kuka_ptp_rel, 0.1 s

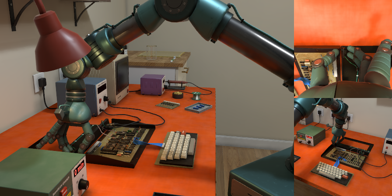R joints -39 53 75 -20 52 9, 501 493 39, -15 14 -98, 70 72 0, 22, tips 0 -21 144, 35 99 132, 12 20 147, -12 19 147, -35 101 131. Camera -307 740 429, 81 -51 -27, -53 -85 0

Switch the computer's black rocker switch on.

PTP_REL {A1 0.43, A2 -2.80, A3 3.52, A4 0.86, A5 -2.89, A6 -1.72}
GRIP(38.9)
